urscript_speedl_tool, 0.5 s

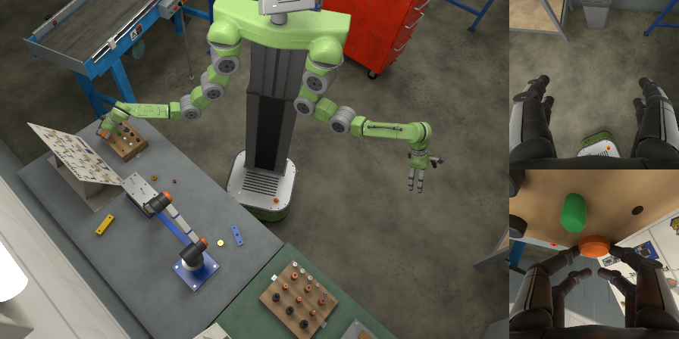R -718 1422 1045, -64 77 9, -14 1 -99, 40, tips 19 -27 147, 18 29 146, -18 13 143, -18 -12 142. L 764 1243 712, 42 87 -27, -61 5 -79, 126, tips 18 74 147, 18 -74 147, -18 -74 147, -18 74 147. Base. Camera 1505, 3 86 51, 100 -4 0

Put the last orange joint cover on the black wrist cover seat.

speedl(in_tool([-0.035, 0.018, -0.078, -0.06, -0.02, -0.37]), a=5) # right
rq_move(205) # right
set_thumb([0.000, 0.005, -0.001]) # right
set_index([0.000, -0.005, -0.001]) # right
set_middle([0.000, -0.004, 0.001]) # right
set_ring([0.000, 0.002, 0.000]) # right
speedl(in_tool([0.000, 0.000, 0.000, 0.00, 0.00, 0.00]), a=5) # left
rq_move(0) # left
set_thumb([0.000, 0.000, 0.000]) # left
set_index([0.000, 0.000, 0.000]) # left
set_middle([0.000, 0.000, 0.000]) # left
set_ring([0.000, 0.000, 0.000]) # left
set_base([0.000, 0.000, 0.000])
